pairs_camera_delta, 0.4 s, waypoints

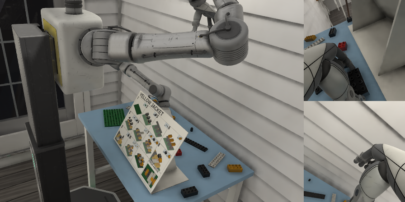R 209 -269 1079, -6 89 46, 85 -20 49, 104, tips 9 -10 133, 25 112 135, 7 113 135, -11 113 131. L 45 181 1418, -28 90 32, -50 -43 75, 41, tips 12 -10 134, 16 -87 135, 6 -47 80, -11 -43 72. Base. Camera 1572, 6 -89 -46

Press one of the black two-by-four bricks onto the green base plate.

R: position x=+0 y=+0 z=+0 | L: position x=+1 y=-9 z=-4 rotation rx=+0.0 ry=-0.5 rz=-0.2 grip=-17 thumb thumb_x=+3 thumb_y=-40 thumb_z=-8 index index_x=+4 index_y=+39 index_z=-10 middle middle_x=+1 middle_y=+0 middle_z=-3 ring ring_x=+0 ring_y=+0 ring_z=-4 | base forward=+0 left=+0 turn_left=+0.0
